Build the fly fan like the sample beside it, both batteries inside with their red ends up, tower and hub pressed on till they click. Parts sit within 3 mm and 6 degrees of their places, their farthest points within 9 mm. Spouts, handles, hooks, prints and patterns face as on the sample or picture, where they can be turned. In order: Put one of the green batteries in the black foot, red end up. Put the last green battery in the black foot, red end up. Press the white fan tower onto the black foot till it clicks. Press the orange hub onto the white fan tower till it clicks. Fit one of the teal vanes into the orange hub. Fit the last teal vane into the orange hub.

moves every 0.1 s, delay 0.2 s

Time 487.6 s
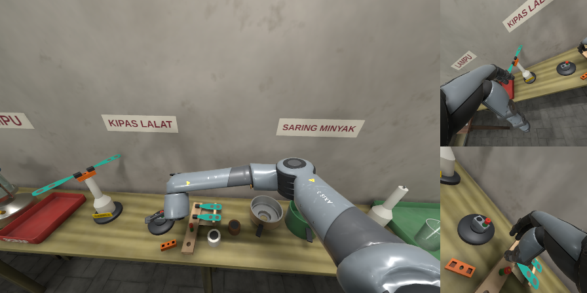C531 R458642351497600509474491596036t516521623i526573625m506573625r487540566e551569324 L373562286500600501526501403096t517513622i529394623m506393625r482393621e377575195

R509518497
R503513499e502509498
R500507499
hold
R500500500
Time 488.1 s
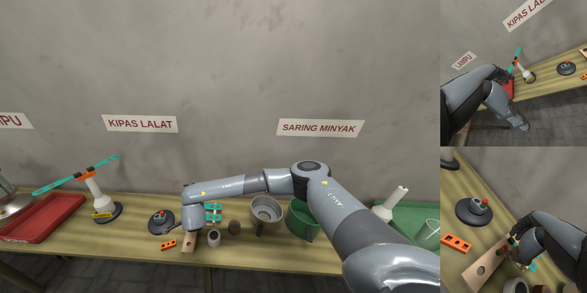C531 R468650348498600508472492596036t516521623i526573625m506573625r487540566e560572322 L373562286500600500526500403096t517513622i529394623m506393625r482393621e377575195

hold
hold
R501505500t500503500i500498500m500497500
R501511500t500505500i500495500m500495500
R501516500m500495500
R500517501t500504500i500495500m500495500
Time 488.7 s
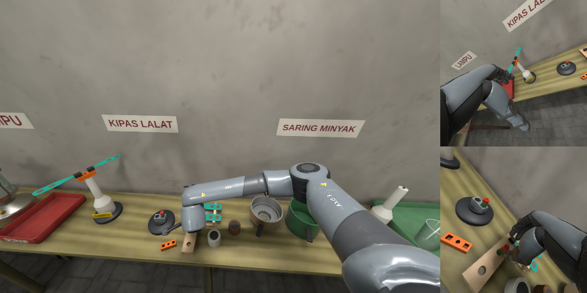C531 R468652348498600508473492596035t516521623i526573625m506573625r487540566e560573322 L373562286500600500526500403096t517513622i529394623m506393625r482393621e377575195

R500514500t500501500i500499500m500499500
R500509500t501507499i500497499m500497499r500500499
R501505500t501500500i500499500m500499500r500500501
Rt501505499i500497500m500496499r500500499
Rt500499501i500500501m500500501r500500501
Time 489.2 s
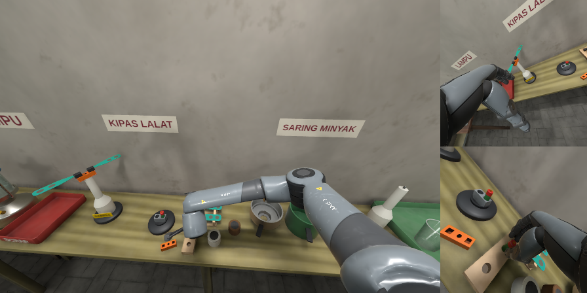C531 R468659348498600508473492596023t517527623i525567624m506567624r487540566e558577321 L373562286500600500526500403096t517513622i529394623m506393625r482393621e377575195

Rt500503500i500499500m500499500r500500499
Rt499500501i500498500m500498501r500500501
R499500499t499504500i499495500m500495500
R499501499t500504500m500495500
R500501499t500505500i500495500m500494500
Rt500504500i499494500m500495500
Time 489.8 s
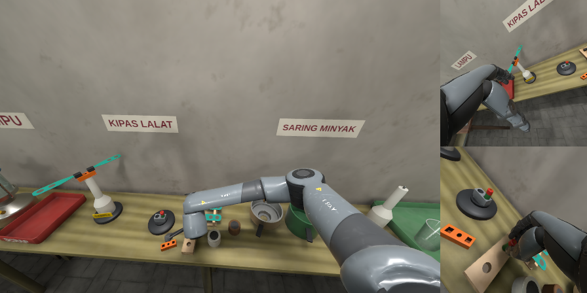C531 R468660348498600508473492596016t517530624i525563625m506562625r487540567e558577321 L373562286500600500526500403096t517513622i529394623m506393625r482393621e377575195

R500500500499500500500t500502499i500498499m500499499
R500498500t501510496i500496498m500497497r500500498
R500494500t502517494i499493497m500494496r500500497
R500489500t502518494i499492497m500492496
R500485500i499491497r500500497
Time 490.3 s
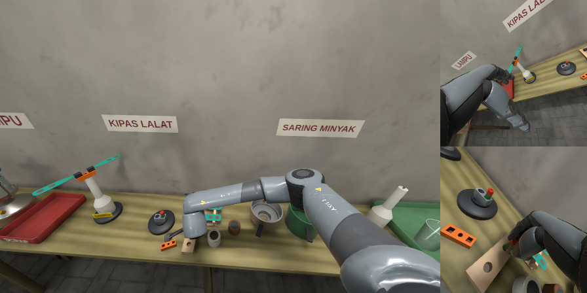C531 R468660347498600507473493596010t517533623i525560625m506559624r487540567e558577322 L373562286500600500526501403096t517513622i529394623m506393625r482393621e377575195

R500481500r500500497
R494477502r500500497
R487475505r500500497
R476474508
R465473510500501500500r500501497
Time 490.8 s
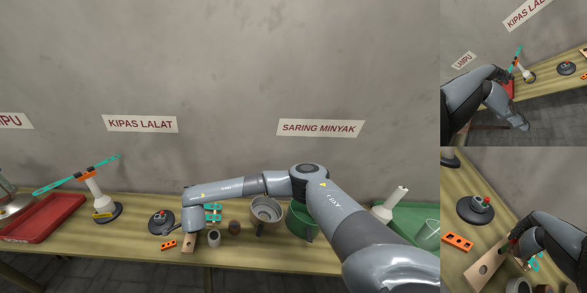C531 R467651348498600507473492596008t517535623i525560625m506559624r487540562e559572323 L373562286500600500526500403096t517513622i529394623m506393625r482393621e377575195

R459476512
R456480513501501500500
R455486514501501500500r500501498
R454491514
R456501513501501500500
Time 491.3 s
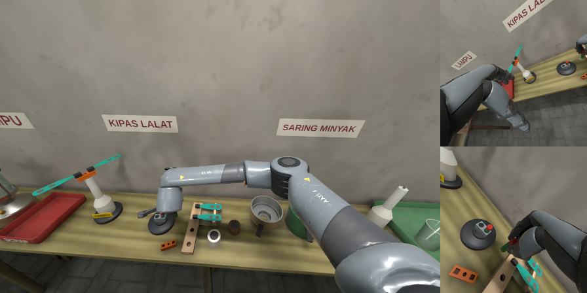C531 R449638353498600507474492596008t517535623i525560625m506559624r487541558e543568323 L373562286500600500526500403096t517513622i529394623m506393625r482393621e377575195

R460511512
R472519508
R486524505
R496521502
R500514501
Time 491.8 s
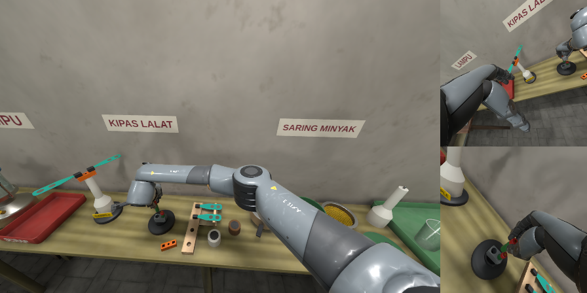C531 R427640360499600507475493597008t517535623i525560625m506559624r486542556e519571316 L373562286500600500526500403096t517513622i529394623m506393625r482393621e378575195

R501507500
hold
hold
hold
hold
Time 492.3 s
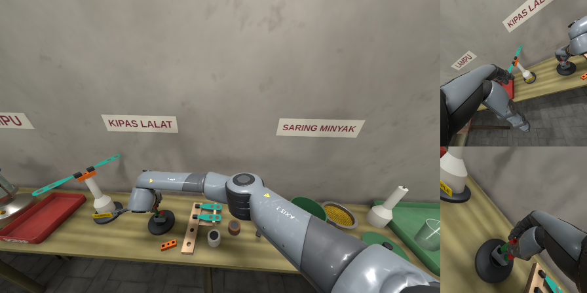C531 R425647361499600508475492597008t517535623i525560625m506559624r486542556e516574314 L373562286500600500526500403096t517513622i529394623m506393625r482393621e377575195

hold
hold
R500501499499501502500e503505500
R500503498499501503500
R501505498499500502500
R501506499
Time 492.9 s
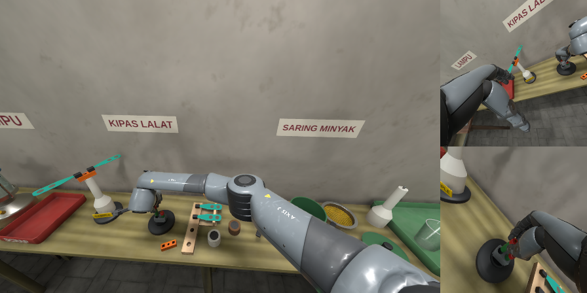C531 R425647360497600507476492597008t517535623i525560625m506559624r486542556e517575314 L373562286500600500526500403096t517513622i529394623m506393625r482393621e377575195

R500507500
R499509500
R500511500
R500512500
R500511499
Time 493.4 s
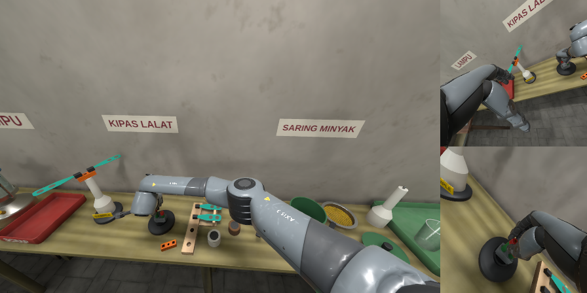C531 R425652360496600507476493597008t517535623i525560625m506559624r486542556e517578313 L373562286500600500526500403096t517513622i529394623m506393625r482393621e377575195

R501510500
R501507500
R500503500
R500501500
hold
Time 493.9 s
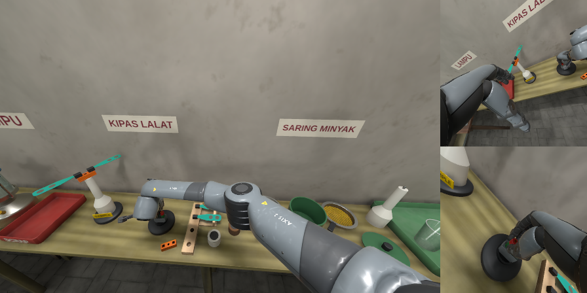C531 R425657360496600507476493597008t517535623i525560625m506559624r486542556e515580311 L373562286500600500526500403096t517513622i529394623m506393625r482393621e377575195

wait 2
R500501500t501512496i499493498m500494498
Rt500504499i500498499m500498499
Rt500499500i500501500m500501500
R500500500t500499500i500501500m500501500
R500496500t500498500i500502500m500502500
R500491500t500498500i500502500m500502500
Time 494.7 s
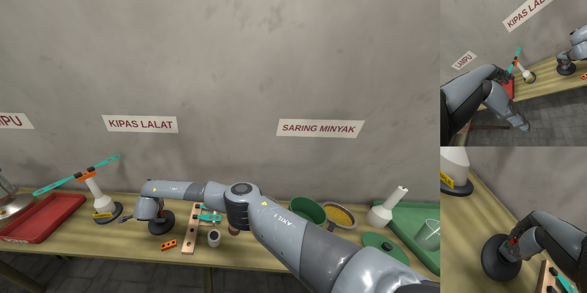C531 R425657360496600507476492597010t517534623i525561625m506559624r486542556e515580311 L373562286500600501526501403096t517513622i529394623m506393625r482393621e377575195

R500486500t500494500i501506500m500506500r500499502
R501483500t500489500i501511500m500511500r500499505
R508480501500503500500t500484500i501515500m500516500r500498507
R516476500500505500500t500487500i501512500m500513500r500499506
R529474501500507500500r500500505
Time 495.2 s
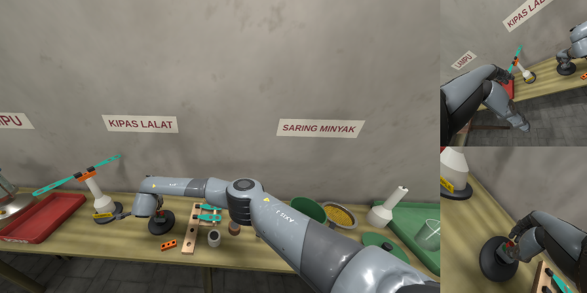C531 R425652360496600507476492597023t517527623i525567625m506566624r487541558e517577313 L373562286500600500526500403096t517513622i529394623m506393625r482393621e377575195

R541475501500508499500r500500503e539489517
R549478501499508499500r500500502e544489516
R551481501499508500500e545486513
R552483501499508499500r500500501e545486509
R553483501499508499500e545488505
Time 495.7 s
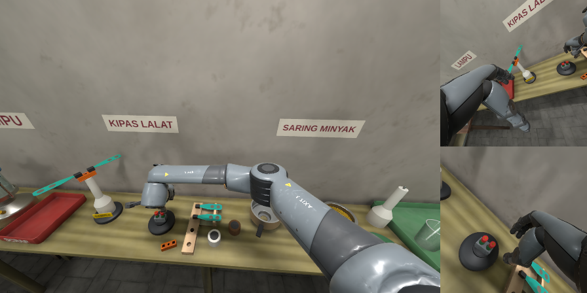C531 R443638360496600507489492599048t517515623i526579625m506579624r487540566e534570321 L373562286500600500526500403096t517513622i529394623m506393625r482393621e377575195

R552485500500508499500
R553487501500508499500
R554488501499508499500
R554488501499507499500
R554488501499507499500
